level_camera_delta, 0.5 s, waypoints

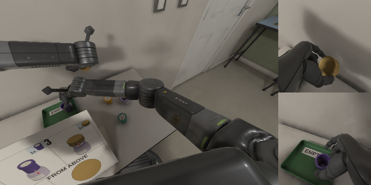R -412 497 285, -45 82 -35, -62 0 78, 45, tips 15 6 125, 16 87 126, 6 44 70, -10 41 63, -22 40 56. L -287 345 429, -7 84 54, 99 13 -8, 34, tips 16 -12 124, 16 -77 125, 6 -45 62, -10 -42 56, -22 -42 51. Base. Camera 567, 1 81 59, 100 -1 0

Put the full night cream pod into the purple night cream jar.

R675494596507539507500t500500500i499500500m500499505r500499503l500499503 L501500500500500500485t502473495i502526494m500501501r500500500l500500500 B500500500
